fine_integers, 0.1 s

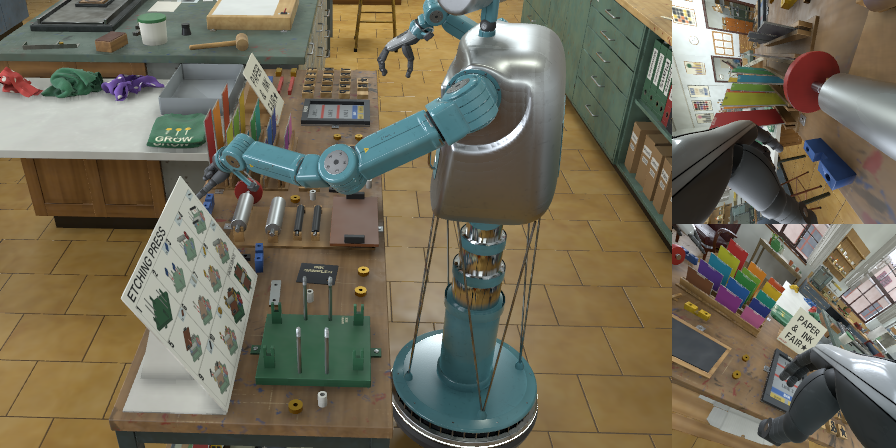R 352 -417 210, 0 0 -100, 100 0 0, 60, tips 15 10 124, 21 84 125, 4 85 125. L 726 207 71, 67 19 -72, -28 96 0, 61, tips 15 5 124, 16 -99 125, 6 -44 74. Base. Camera -74 1623 949, 25 -81 -53, -96 -29 0
35151,-41729,20956,22205,22218,-5,5965,1527,970,12423,2106,8409,12532,415,8462,12510,72599,20664,7140,-3331,23548,1374,6133,1543,507,12416,1562,-9881,12499,624,-4370,7431,0,0,0

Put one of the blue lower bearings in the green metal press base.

35152,-41720,20956,22203,22217,-7,5970,1540,944,12421,2102,8442,12539,418,8482,12513,71837,20491,4840,-3325,23548,1371,6131,1530,465,12467,1554,-9813,12548,602,-4348,7451,0,-3,0
